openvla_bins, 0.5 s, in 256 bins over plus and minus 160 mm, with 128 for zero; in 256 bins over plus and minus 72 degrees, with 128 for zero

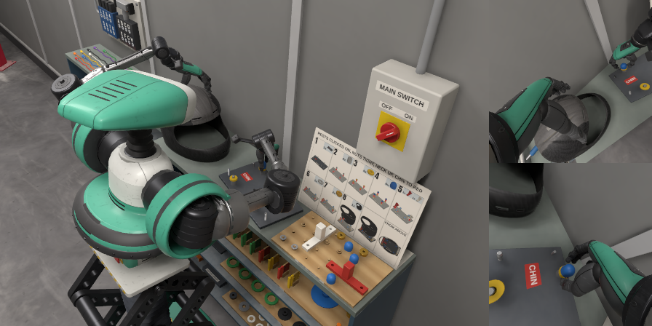R 72 6 1657, 1 78 62, 20 -61 77, 40, tips 16 21 124, 24 73 125, 7 80 126, -10 41 63, -22 40 57. L -184 -257 1585, -1 78 62, -86 32 -41, 96, tips 15 12 123, 21 -106 124, 4 -106 125, -13 -107 122, -28 -104 102. Base. Camera 1095, 0 -78 -62

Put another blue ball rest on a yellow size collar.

136 118 92 128 121 123 95 127 128 129 128 127 128 128 126 128 128 126 130 129 128 129 128 128 128 128 128 128 255 128 128 128 128 128 128 128 128 128 128 128 128 128 128 128 128 128 128
